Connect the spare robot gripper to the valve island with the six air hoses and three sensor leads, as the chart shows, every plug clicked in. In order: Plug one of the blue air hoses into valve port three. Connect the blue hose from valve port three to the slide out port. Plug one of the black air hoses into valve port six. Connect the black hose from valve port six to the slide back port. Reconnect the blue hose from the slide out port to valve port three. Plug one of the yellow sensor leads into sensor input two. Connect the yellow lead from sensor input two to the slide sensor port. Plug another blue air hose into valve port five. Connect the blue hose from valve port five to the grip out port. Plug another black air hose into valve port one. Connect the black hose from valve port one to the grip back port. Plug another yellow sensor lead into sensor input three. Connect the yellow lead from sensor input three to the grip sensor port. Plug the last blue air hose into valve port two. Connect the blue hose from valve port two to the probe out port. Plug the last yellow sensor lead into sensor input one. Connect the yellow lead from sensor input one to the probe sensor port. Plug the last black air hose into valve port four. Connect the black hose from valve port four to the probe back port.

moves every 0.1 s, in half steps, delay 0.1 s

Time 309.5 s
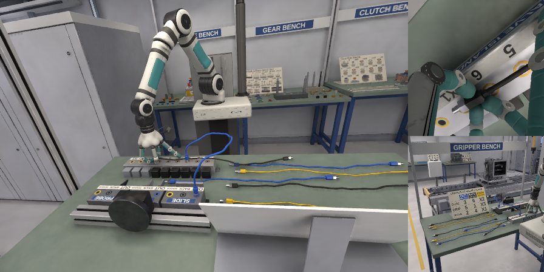C524 R434608433501600500476500403015t500485631i601468639m509513631r492513631l404468642e478469486

R504454505
R506446509
R511438516500500497500
R519430522500498493500
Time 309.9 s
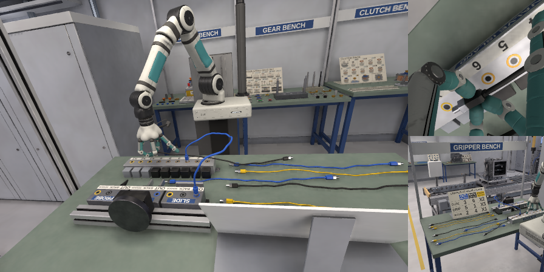C524 R435598434500600500477500403014t500485632i599468641m509513631r492513632l404468642e483464492

R522422527500498490500
R526420532498498489500
R528418536498496489500
R529418537498496489500
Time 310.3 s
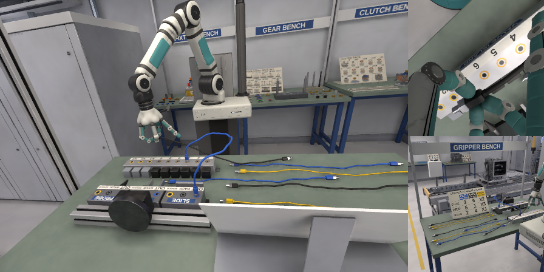C524 R440581439507600499479500402014t500485632i598468641m509513631r492512632l404468642e492459504

R528418536498498489500
R529418535498498489500
R529418535498496489500
R528418536500496487500
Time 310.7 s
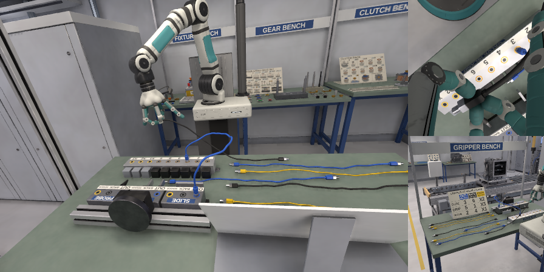C524 R447564447514599497481500402014t500485632i598468641m509513631r492512632l404468642e502455516

R530428533500498487500
R537442528498498489500
R546468522499498492500
R559500512
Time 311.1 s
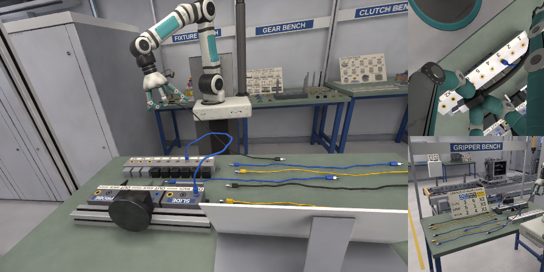C524 R455550453522598496483500402014t500485632i598468641m509513631r492512631l404468642e510455524

R570530503t500510492m497491494r503492494
R577550498500500497500
R578560496
R579560495
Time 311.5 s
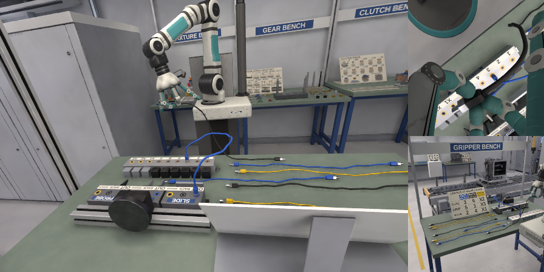C524 R470557454523597496483500401014t500485632i598468641m509512631r492512631l404468642e513455529

R579560495m497492495r502493496
R581560496
R578560494
R576558490
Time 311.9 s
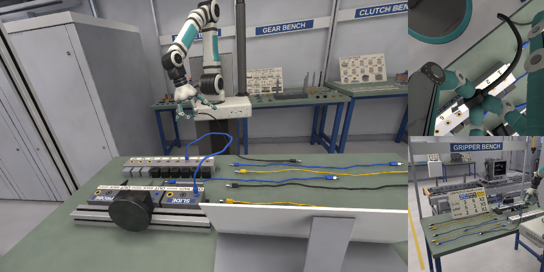C524 R490572452523597496483500401014t500485632i598468641m509512631r492512631l404468642e512455531

R574556481
R570552470
R563548460
R560546450
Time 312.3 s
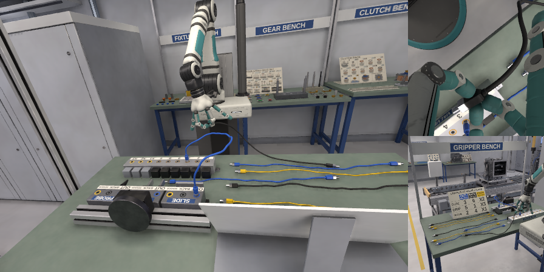C524 R504583447523597496483500401014t500485632i598468641m509512631r492512631l404468642e508455522

R558544446
R558544446t500511491m497493496r501493497
R549544449
R535544454
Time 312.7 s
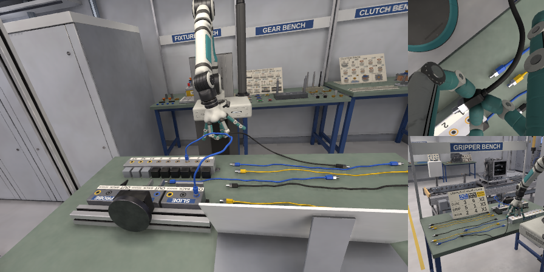C524 R516593436523597497483501401014t500485632i598468641m509512631r492512631l404468642e507457505

R515544461
R494544468
R479542474
R474540478
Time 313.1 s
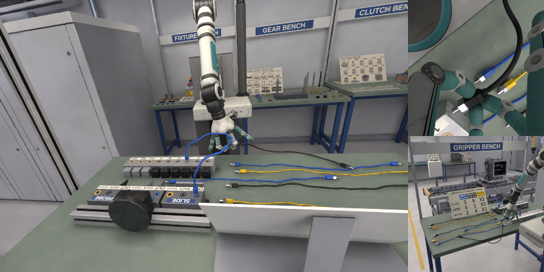C524 R519603428524597496483501401014t500485632i598468641m509512631r491512631l404468642e506461490

R478532483
R484520491
R491510496
R496502499
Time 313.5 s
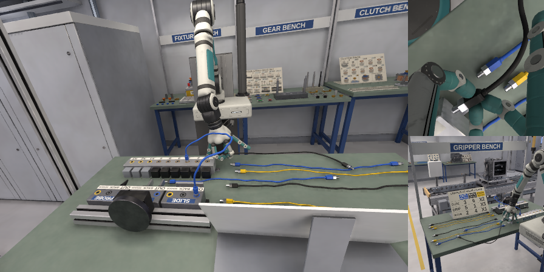C524 R515609425524597496483500401014t500485632i598468641m509512631r491512631l404468642e505464484

hold
R499498502
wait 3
R498498503
hold
Rt500512490
hold
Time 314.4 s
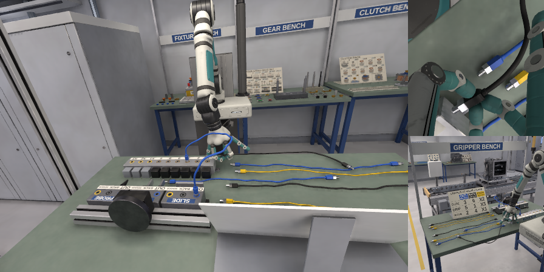C524 R514609425524597496483500401014t500485632i598468641m509512631r491512631l403468642e505464484

hold
R495504506
R491510508
R483510510
R476504505
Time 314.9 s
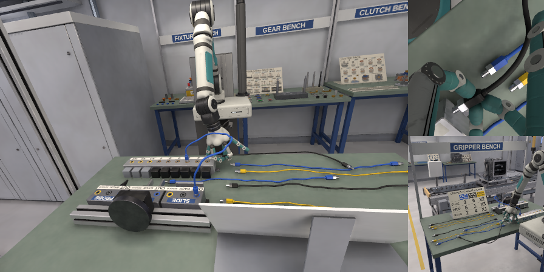C524 R512611426524597496483500401014t500485632i598468641m509512631r491512631l403468642e504464483

R482498501
R488494499
R491490498r499492497
R492488497
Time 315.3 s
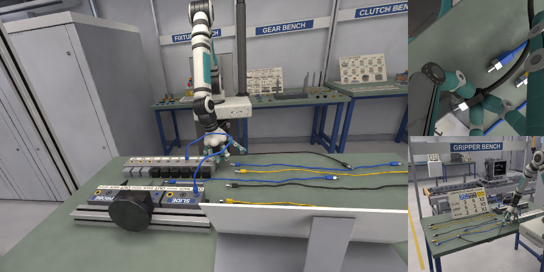C524 R511610425524597496483500401013t500485632i598468641m509512632r492512632l403468642e503464483

R490486497
R488486499
R491490498r501494496
Rt500511492m494492494r506493493
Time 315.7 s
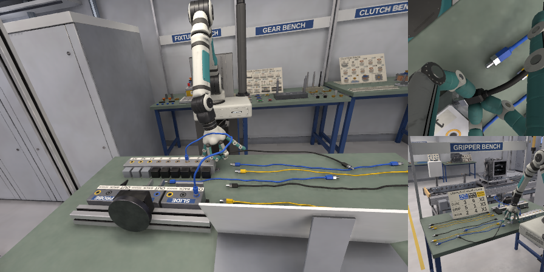C524 R510608425524597496483500402013t500485632i598468641m508512631r491511632l403468642e503464485

hold
hold
hold
R494494505
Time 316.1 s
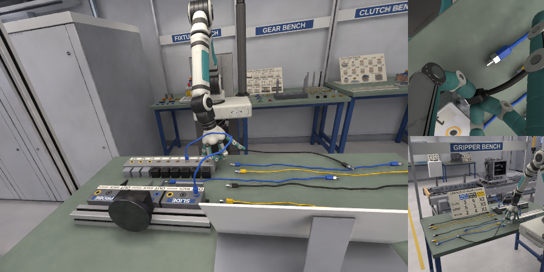C524 R509608425524597496483500402012t500486632i598468641m507512631r493512632l403468642e503464485

R491488506
R488488506
R488488506
R488490506
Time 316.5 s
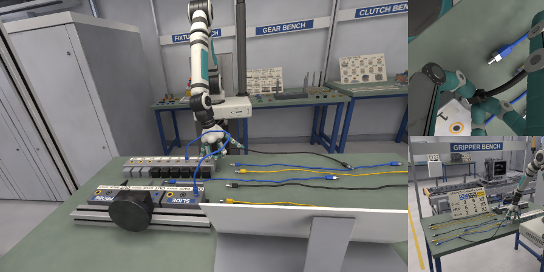C524 R508606426524597496483500401012t500486632i598468641m507511631r495513632l403468642e502463487

R489492504
R492494504
hold
hold
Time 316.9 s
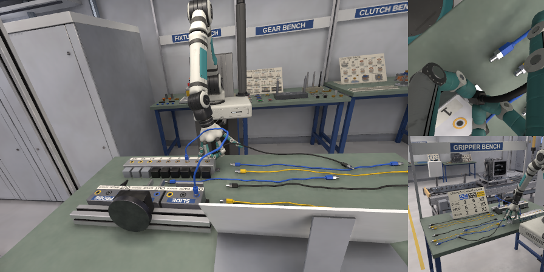C524 R507605426524597496483500401012t500486632i598468641m507511631r495513632l403468642e502462488

hold
hold
hold
hold
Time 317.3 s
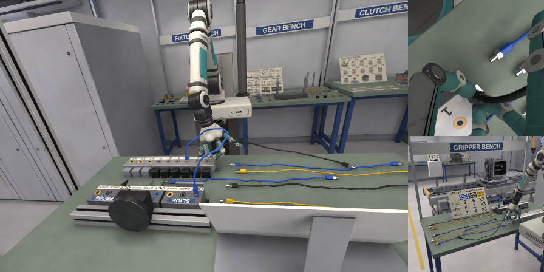C524 R507605426524597496483500401012t500486632i598468641m507511631r495513632l403468642e502462488

hold
hold
R500496503
R503492502
R505482506
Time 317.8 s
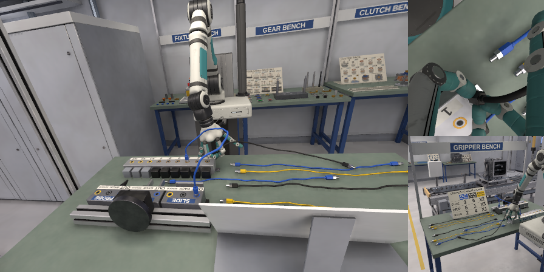C524 R507605426524597496483500401012t500486632i598468641m507511631r495513632l403468642e502462488

R507470510
R505458524
R499452537
R483456545501502498500
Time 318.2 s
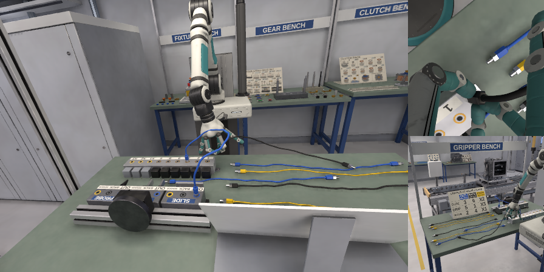C524 R508598429524597496483500401012t500486632i598468641m506511631r494513632l403468642e504458498

R463466545500506497500
R439478537499510494500
R421486531499512494500
R411490525499512494500
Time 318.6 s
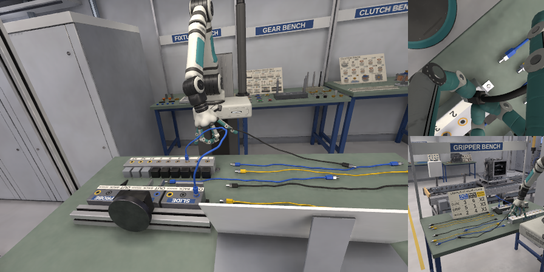C524 R499592438526596493478499403012t500486632i598468641m506511631r494513632l403468642e503456508

R408492526499512494500
R406494524498512493500
R408494523498512493500
R408494523499512494500
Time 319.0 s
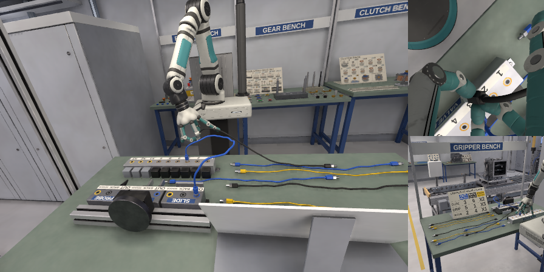C524 R477590443531594489468499405012t500486632i598468641m506511631r494513632l403468642e498457508

R408494523499514494500
R407494517498516493500
R408494508494520491500
R410496497492526487500
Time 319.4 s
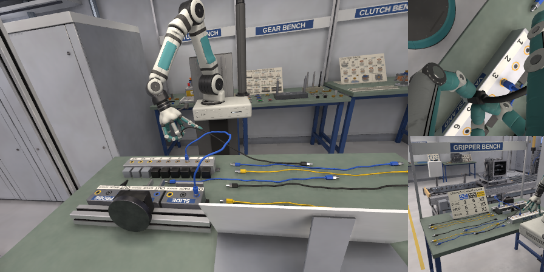C524 R460589447534592484458499409012t500486632i598468641m506511631r494513632l403468642e489459505

R412498486490530483500
R427504475490528483500
R443508462491524486500
R467514450494516491500
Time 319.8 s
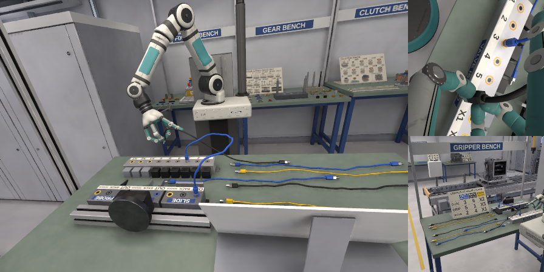C524 R443589442541586470441500420012t500486632i598468641m506511631r494513632l403468642e476464501

R487520445496508495500
R498524446
R503528452
R504528468
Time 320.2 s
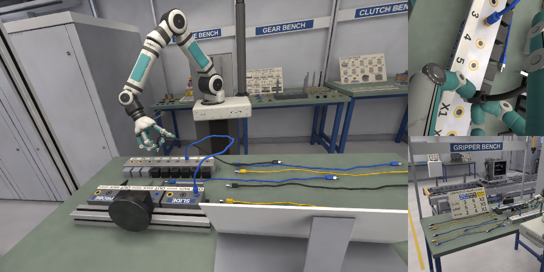C524 R440594431543584466437501423012t500486632i598468641m506511631r494513632l403468642e470469494

R503526482
R501518496
R502512501
hold
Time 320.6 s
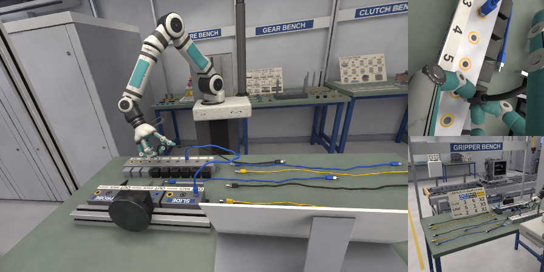C524 R440599427542584466436501423012t500486632i598468641m506511631r494513632l403468642e468472491

R502500501
hold
hold
hold
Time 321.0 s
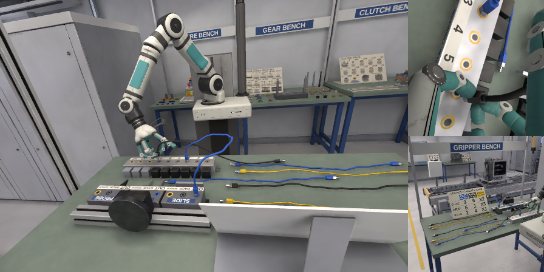C524 R440600427542584466436501423012t500486632i598468641m506511631r494513632l402468642e467472491

hold
R503498502
hold
R502498501
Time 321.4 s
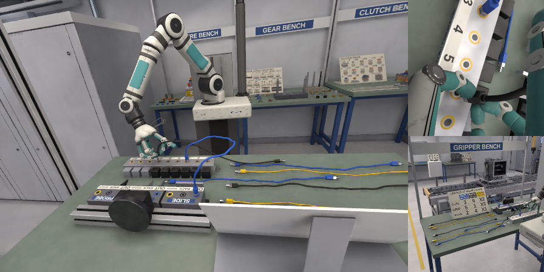C524 R440600427542584466436501423012t500486632i598468641m506511631r494513632l402468642e468471491

hold
hold
hold
hold
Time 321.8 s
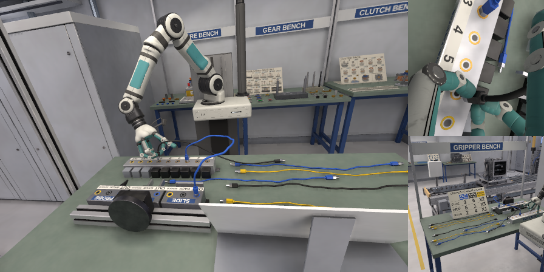C524 R440600427542584466436501423012t500486632i598468641m506511631r494513632l402468642e468472491

hold
R500506503499500502500
R500514507
R500514507
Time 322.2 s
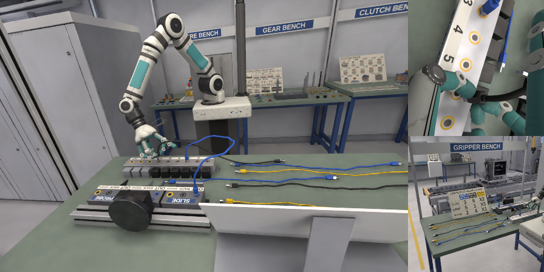C524 R440601427542584465436500423012t500486632i598468641m506511631r494513632l402468642e467472490

R500508503
R499504502497500500500
R498502503
R496502505498502499500
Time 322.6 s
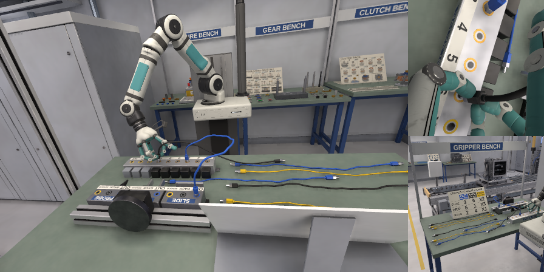C524 R440603428542584465437499423012t500486632i598468641m506511631r494513632l402468642e466473490

R496502505
R498500503498500499500
R498500503
R495502504503500502500
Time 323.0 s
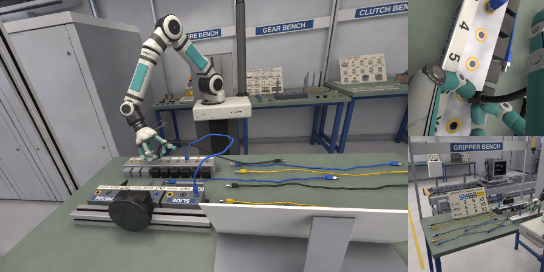C524 R440603428542583464436499423012t500486632i598468641m506511631r494513632l402468642e465473490

R494502505507500508500
R492500507510500513500
R491500508512500517500
R492502507516500519500
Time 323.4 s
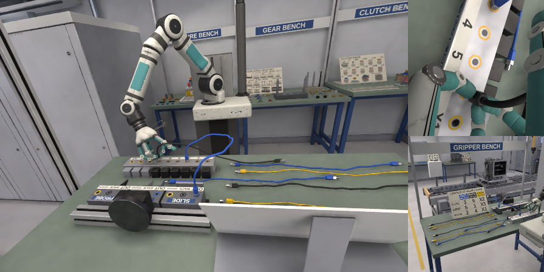C524 R439603429537587469436500423012t500486632i598468641m506511631r494513632l402468642e468471490

R496502505519500522500
R498500503519500524500
R499500502519500524500
R499500502512500517500
